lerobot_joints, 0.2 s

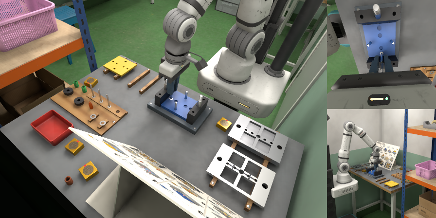R joints 17 6 133 0 41 72, 395 -105 78, 0 0 -100, 100 1 0, 15. Torso joints 393. Camera 850 153 545, -57 -36 -74, -58 81 6
{"j1.pos": 17.4, "j2.pos": 6.2, "j3.pos": 133.0, "j4.pos": -0.2, "j5.pos": 41.0, "j6.pos": 72.2, "grip.pos": 13, "t1.pos": 392.9}

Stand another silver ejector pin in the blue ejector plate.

{"j1.pos": 17.5, "j2.pos": 3.6, "j3.pos": 131.0, "j4.pos": -0.2, "j5.pos": 45.5, "j6.pos": 72.1, "grip.pos": 13, "t1.pos": 393.0}
